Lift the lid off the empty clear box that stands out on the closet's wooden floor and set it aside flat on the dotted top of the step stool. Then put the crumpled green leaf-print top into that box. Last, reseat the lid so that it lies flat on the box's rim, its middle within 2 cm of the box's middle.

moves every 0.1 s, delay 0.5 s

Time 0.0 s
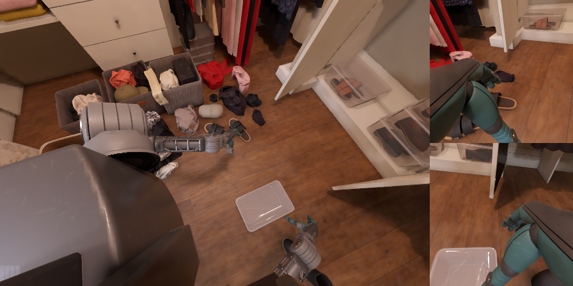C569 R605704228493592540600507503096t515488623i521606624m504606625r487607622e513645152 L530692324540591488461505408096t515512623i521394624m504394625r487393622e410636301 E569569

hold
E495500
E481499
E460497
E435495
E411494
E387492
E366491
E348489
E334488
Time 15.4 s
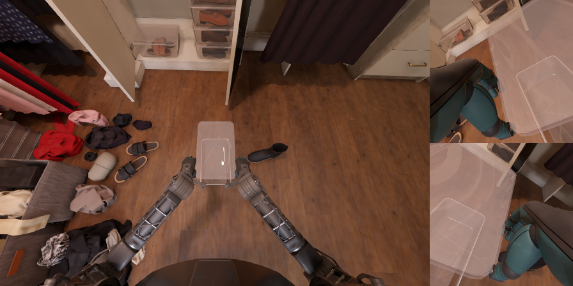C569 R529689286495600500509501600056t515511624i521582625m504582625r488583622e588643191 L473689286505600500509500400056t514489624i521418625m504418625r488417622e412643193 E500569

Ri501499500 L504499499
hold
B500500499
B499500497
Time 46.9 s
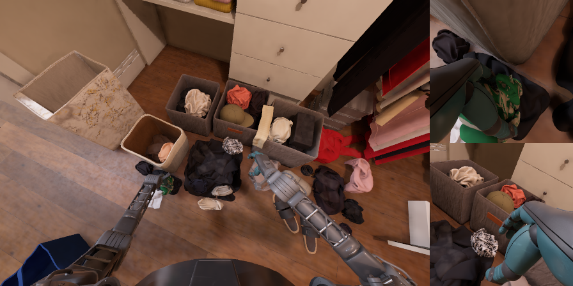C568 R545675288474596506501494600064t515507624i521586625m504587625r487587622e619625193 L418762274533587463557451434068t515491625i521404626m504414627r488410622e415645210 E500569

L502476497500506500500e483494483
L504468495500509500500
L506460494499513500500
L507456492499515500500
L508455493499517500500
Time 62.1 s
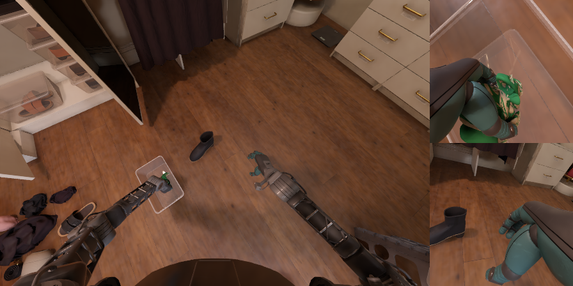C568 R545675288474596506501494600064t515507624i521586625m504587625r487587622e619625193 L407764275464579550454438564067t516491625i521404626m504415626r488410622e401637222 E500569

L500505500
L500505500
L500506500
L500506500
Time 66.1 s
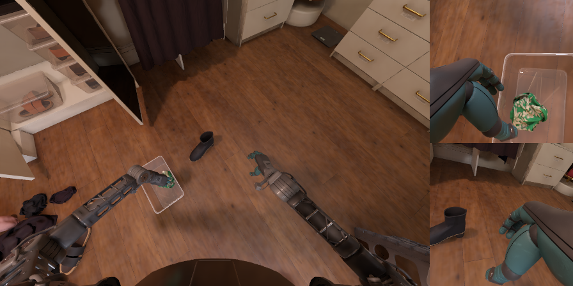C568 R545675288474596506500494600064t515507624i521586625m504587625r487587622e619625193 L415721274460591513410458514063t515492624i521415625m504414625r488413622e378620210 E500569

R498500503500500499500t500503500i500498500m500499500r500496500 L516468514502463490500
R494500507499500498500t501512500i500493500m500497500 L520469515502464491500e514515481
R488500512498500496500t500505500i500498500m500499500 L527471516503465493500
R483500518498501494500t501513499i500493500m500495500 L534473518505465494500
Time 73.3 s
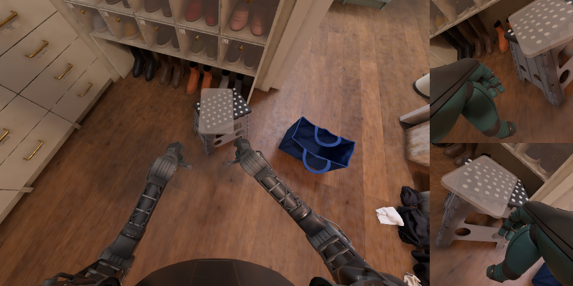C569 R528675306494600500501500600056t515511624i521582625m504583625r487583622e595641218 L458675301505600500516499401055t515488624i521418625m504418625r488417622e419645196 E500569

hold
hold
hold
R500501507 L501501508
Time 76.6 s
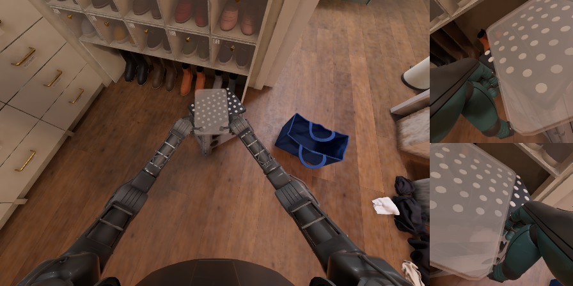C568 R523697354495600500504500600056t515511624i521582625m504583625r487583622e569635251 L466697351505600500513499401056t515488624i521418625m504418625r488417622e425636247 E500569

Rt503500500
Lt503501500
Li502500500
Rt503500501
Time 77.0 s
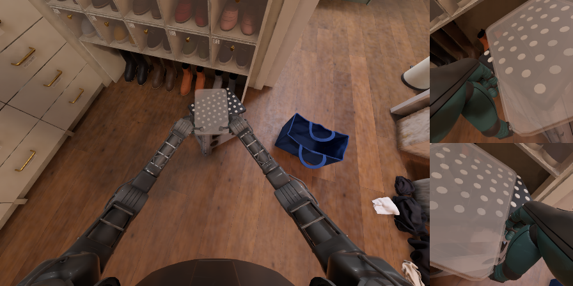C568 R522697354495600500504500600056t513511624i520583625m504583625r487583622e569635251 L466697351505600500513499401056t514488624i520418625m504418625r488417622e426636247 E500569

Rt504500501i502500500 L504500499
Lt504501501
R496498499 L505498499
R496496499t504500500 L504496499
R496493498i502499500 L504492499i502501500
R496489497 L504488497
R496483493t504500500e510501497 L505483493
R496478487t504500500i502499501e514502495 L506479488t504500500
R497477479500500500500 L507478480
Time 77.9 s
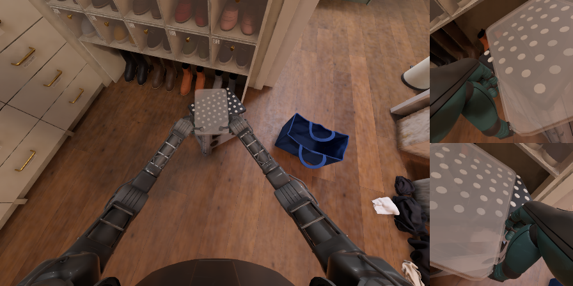C569 R522697354495600500504501600056t514511625i521583625m504583625r487583622e569635251 L466697351505600500513499401057t514489625i520417625m504418625r488417622e425636247 E500569

R498479471 L507480472i502500501
R498485462t505500500 L507485464500501500500
R499490456500500501500i502498500 L508490459500502500500t505500500
R500494452 L509493455i502501500
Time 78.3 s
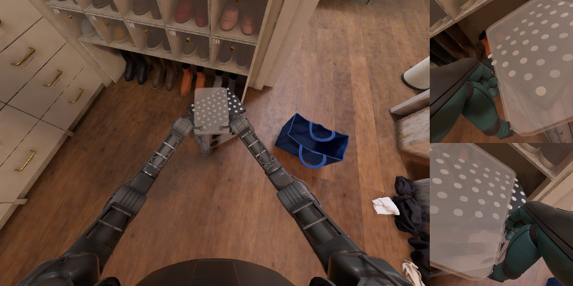C568 R523692352495600500504500600056t514511625i521582625m504583625r487583622e572635250 L466691349505600500513499401056t514489625i521418625m504418625r488417622e424636245 E500569

R500495451500501500500 L509495454
R499495451i502498499e518505468 L509496454500501500500e486504470
R499495452 L509496454t505500500
R499495452 L509496454500502500500
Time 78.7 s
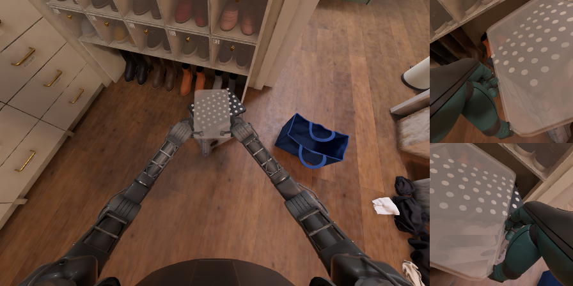C568 R524684337495600500506500600057t515511624i521583626m504583625r487583622e581639239 L468684335505600500513500401057t514489625i521417626m504418625r488417622e418640235 E500569

R500495452499500500500 L509496454i502500499
R499496455t504501500i501500500 L509496457
R499496462500500501500 L508496463t505499500
R497497473500500501500 L507497474t506499500
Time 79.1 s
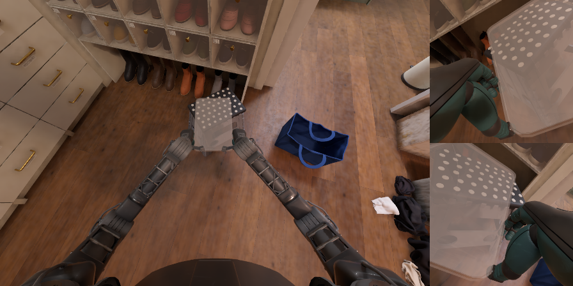C569 R526682318495600501507500600056t515511624i521581625m504583625r487583622e589642225 L470682317505600500511500401056t514489624i521418626m504418625r488417622e412642222 E500569

R497497483i502500501 L506498484
R496498493t505500500 L505499493t506500500
hold
R495499499 Lt506501500i501499501
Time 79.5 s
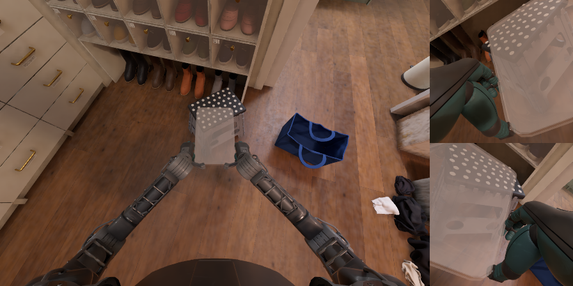C569 R528681300495600500508500600056t515512624i521582625m504583625r487583622e595641212 L472681300505600500510500401056t514489624i521418625m504418625r488417622e408642211 E500569

Ri502498500
L504499499500501499500
Rt506499500 B500500501
B500500503
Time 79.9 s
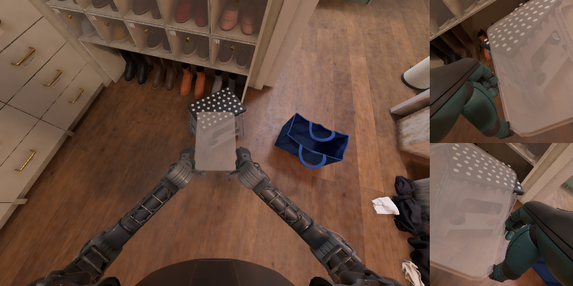C568 R529680296495600500509500600056t514512624i521583626m504583625r487583622e596641209 L472680295505600500510500401055t515488624i521418625m504418625r488417622e407642207 E500569

Ri503498500 L504500500500500500500 B500500506
Rt506499501 B500499509
B500499511
L505499499t507501501 B499499513
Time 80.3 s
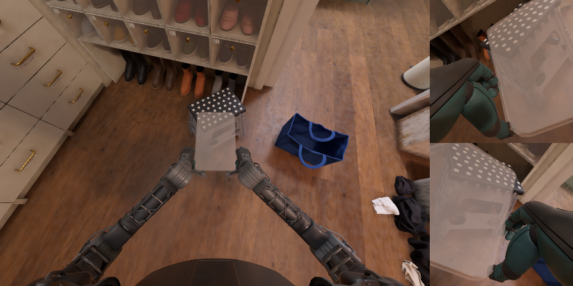C569 R529680296495600500509501600056t515512624i521583625m504583625r487583622e596641209 L472680295505600500509500400056t515488624i521417626m504418625r488417622e407642207 E500569

Rt505500500 B499499514
Rt505501500i502499500 B500498515
Li502500499 B500498516
B499498517
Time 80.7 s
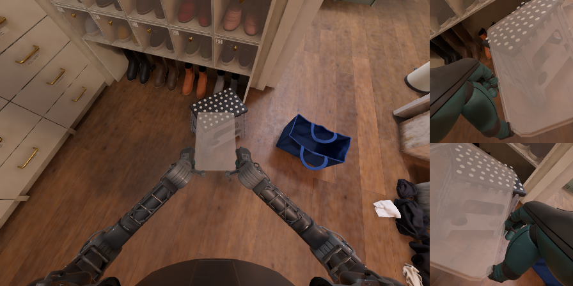C568 R529680296495600500509501600057t515511625i521582625m504583625r487583622e596641209 L472680296505600500509499400056t515489624i521418626m504418625r488417622e407642208 E500569

Lt503497500i501501500 B499498517
Lt501493499i500503500m500502500 B499498516
B499498515
Lt502496500 B499498514
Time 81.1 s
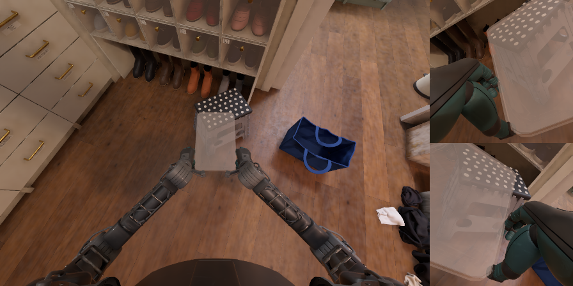C569 R529680296495600500509501600057t515511625i521582625m504583625r487583622e596641209 L472680295505600500509499400057t514489625i521418626m504418625r488417622e407642208 E500569

Lm500502500r500508500 B500499512
Lt503499500 B500499510
Rt504501500 Lt504499500 B499499508
Lt504501500i502500500m500498500r500494500 B499499506
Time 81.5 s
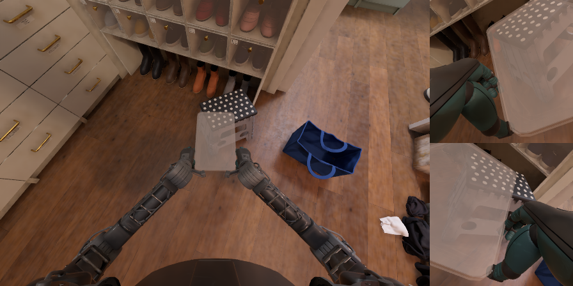C569 R529680296495600500509501600056t516511625i521582625m504583625r487583622e596641209 L472680295505600500510499400052t512485624i519418625m504419625r488417622e407642208 E500569

hold
Ri501499500 Lt504501501 B500500502
Rt503501499 Lt504501501 B500499504
B500499508
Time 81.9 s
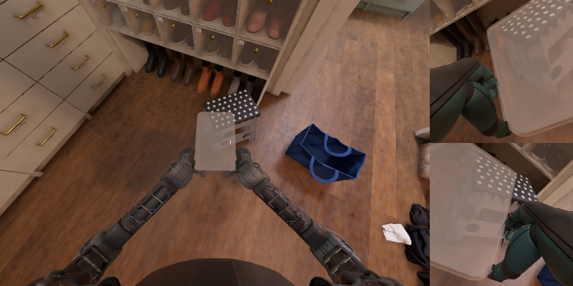C568 R529680296495600500509500600056t516511625i521582625m504583625r487583622e596641209 L473680296505600500510500400051t511485624i519418625m504421625r488424622e407642208 E500569

B499498512
Rt503500500 B498497517
Ri502499500 B498496522
Rt503500501 B498495526
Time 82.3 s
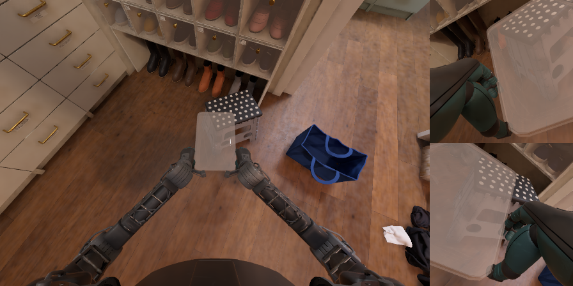C568 R528680296495600500509500600056t516511624i521582625m504583625r487583622e596641209 L473680295505600500510500400054t511487624i519418625m504419625r488418622e407642208 E500569

Rt503500501 B497494530
B496493534
Lt504501500m500499500 B495492539
B494491543
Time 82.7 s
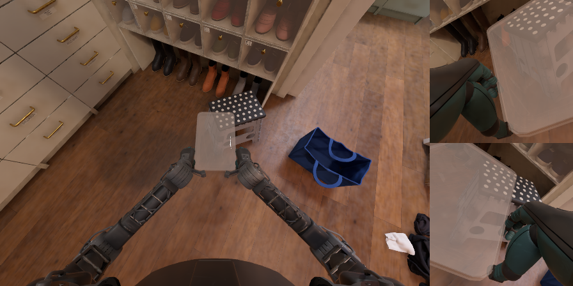C569 R528680296495600500509500600056t515512624i521582625m504583625r487583622e596641209 L473680295505600500510499400054t511487624i519418625m504419625r488418622e407642208 E500569

B493489546
Rt504500500 B492487550
B490486554
B487485558
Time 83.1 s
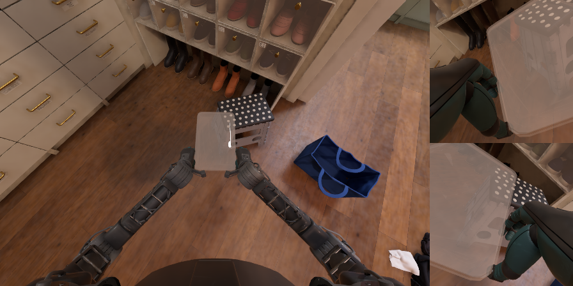C568 R528680296495600500509500600056t515511624i521582625m504583625r487583622e596641209 L473680296505600500510499400054t511487624i519418625m504418625r488418622e407642207 E500569

B485484561
B483482564
B480480567
Ri503500501 B476479570
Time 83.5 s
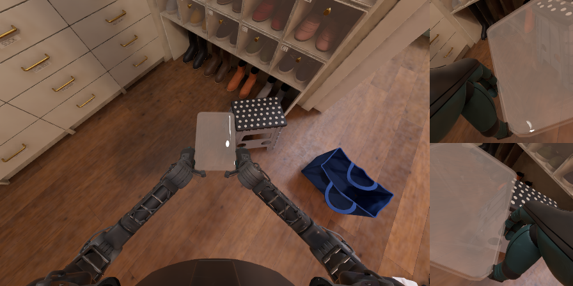C568 R528680296495600500509500600056t515511624i521582625m504583625r487583622e596641209 L473680296505600500510499400055t511488624i519418625m504418625r488418622e407642207 E500569

B473479573
B470479576
B467479578
Ri502498500 B463479580
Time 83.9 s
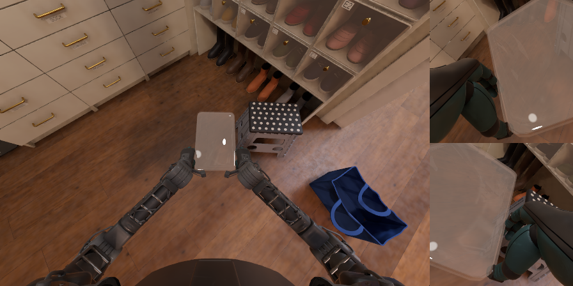C569 R528680296495600500509501600056t515511624i521582625m504583625r487583622e596641208 L472680295505600500510499400055t511488624i519418625m504418625r488418622e407642211 E500569

B459481582
B455482585
Ri502498499 B452483586
Rt503500500 B449486587
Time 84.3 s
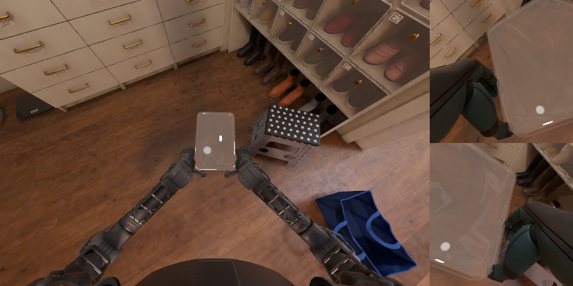C568 R529680296495600500509500600057t515511624i521583626m504583625r487583622e596641208 L473680295505600500510499400055t511488624i519418625m504418625r488418622e407642212 E500569

B446490588
B444492590
B443495591
B442500591
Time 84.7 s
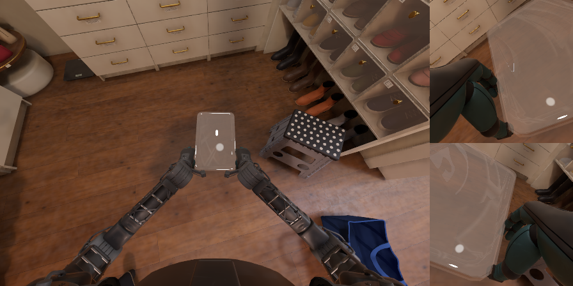C568 R528680296495600500509500600056t515511624i521583626m504583625r487583622e596641208 L473680296505600500510499400055t511488624i519418625m504418625r488418622e407642213 E500569

B441504591
B441507592
Ri501500501 B442511592
B444515591
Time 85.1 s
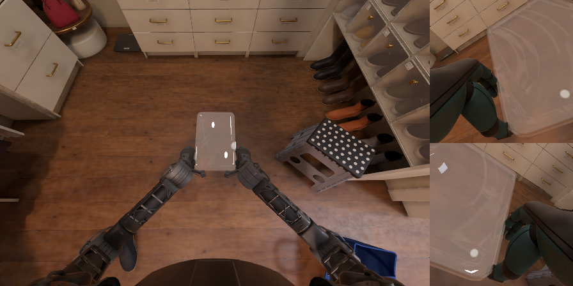C568 R528680296495600500509500600056t515511624i521582625m504583625r487583622e596641209 L472680296505600500510499400055t511488624i519418625m504418625r488418622e407642207 E500569

B446518590
B449521590
B452524589
B456526588
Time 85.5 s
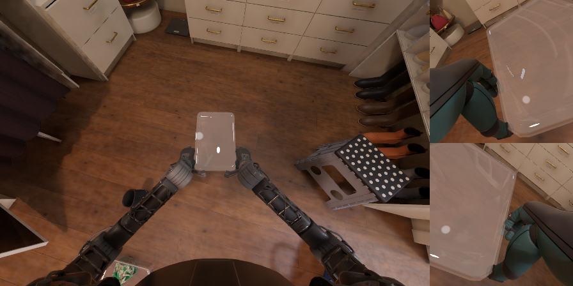C568 R528680296495600500509501600056t515511624i521582625m504583625r487583622e596641209 L473680295505600500510499400055t511488624i519418625m504418625r488418622e407642208 E500569

B459527587
Rt503501501 B463528585
B467528583
B471528581
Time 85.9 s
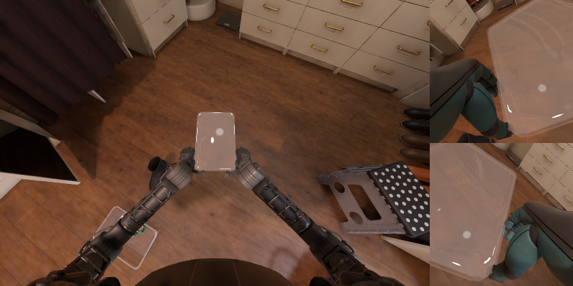C569 R528680296495600500509500600056t515511624i521583626m504583625r487583622e598641208 L473680295506600500510499400055t511488624i519418625m504418625r488418622e409642213 E500569

Ri502499499 B475528579
Rt502503500i501498500m500499500 B479527577
Rt501507499i500496500m500498500 B482526574
Rt501511499i500494500m500496500 B485524572
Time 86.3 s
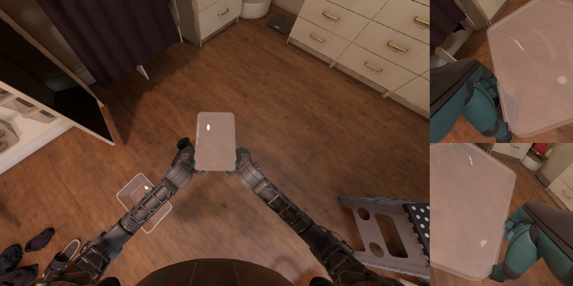C569 R528680296495600500509501600057t515511625i521583626m504583625r487583622e596641209 L472680295505600500510499400055t511488624i519418625m504418625r488418622e407642208 E500569

Rt502507499i501495500m500498500r500494500 B487522569
Rt502503500r500500499 B490520566
Rt502499500i502499500m500501500 B492519562
Rt502497500r500503500 B494516559
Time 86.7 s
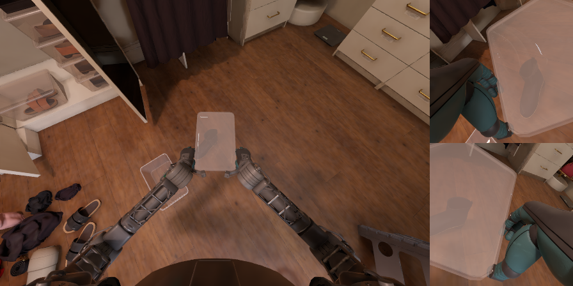C569 R528680296495600500509501600055t514512625i520583625m504582625r487583622e598641207 L472680295505600500510499400055t511488624i519418625m504418625r488418622e409642211 E500569

Rt502497500i502500500m500502500 B495514555
Rt503497500 B497512552
Rt503497500 B498511548
Ri502501500 B498509544
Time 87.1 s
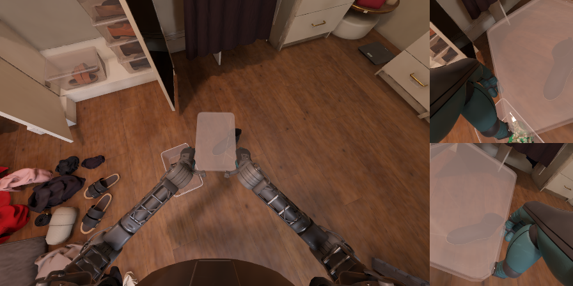C569 R528680295495600500509501600047t513518624i519581625m504580625r487581621e597641207 L473680295506600500510499400055t512488624i520418625m504418625r488418622e408642210 E500569

Rt502497501 B498508540
B499506536
B500505532
B500504528
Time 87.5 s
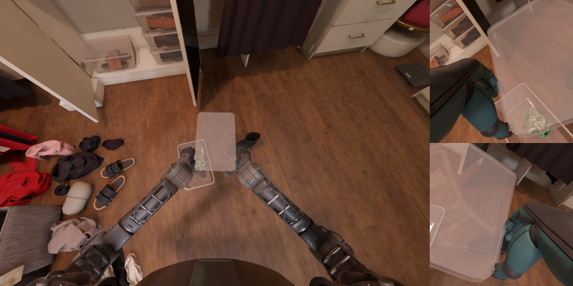C569 R528680296495600500509501600050t513516624i519581625m504582625r487583622e596641209 L473680295505600500510499400055t512488624i520418625m504418625r488418622e407642208 E500569

B500503523
Rt503498500 B500502519
B500502514
B500501510
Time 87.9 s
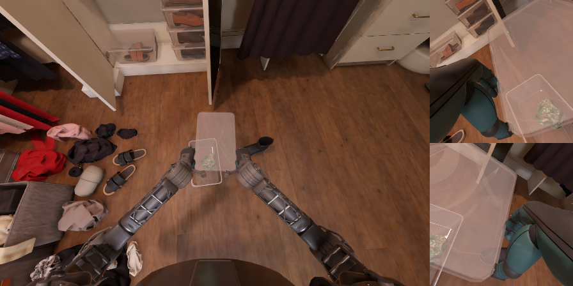C569 R528680296495600500509501600052t512515624i519581625m504582625r487583622e596641209 L473680295505600500510499400055t512488624i520418625m504418625r488418622e407642208 E500569

B500501506
hold
hold
hold
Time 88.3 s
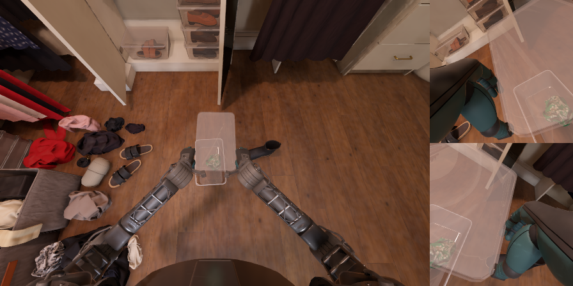C568 R528680296495600500509501600052t512515624i519581625m504582625r487583622e596641208 L473680295505600500510500400055t512488624i520418625m504418625r488418622e407642208 E500569

R498500500500500500500 L502500500500500500500
R496501500 L504501500
R495505499 L504505499
R494510498 L503511497
R494520496 L501521495500500500500
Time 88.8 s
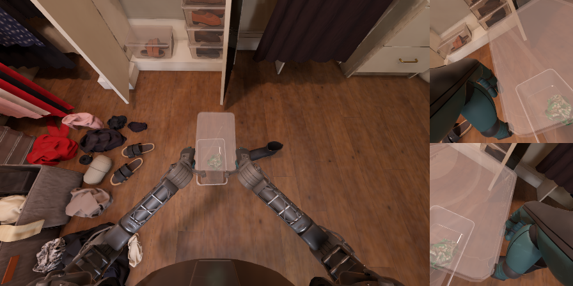C568 R528680296495600500509501600052t513514624i519582625m504582625r487583622e596641209 L473680295505600500510500400055t512488624i520418625m504418625r488418622e407642208 E500569

R492530494500498500500 L500531493
R492540493 L499539492500499500500
R491544493500498501500 L499545491
R491546492 L499547491
